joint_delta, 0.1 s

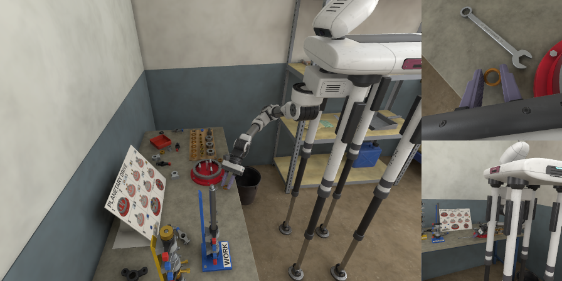R joints 78 65 -121 133 -131 43 4, 600 139 30, 35 61 -71, 87 -49 0, 26. Torso joints 655. Base. Camera 590 980 845, 8 -84 -54, -100 -7 -3

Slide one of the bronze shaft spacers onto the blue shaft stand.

R476504549529515543532490 B500500500
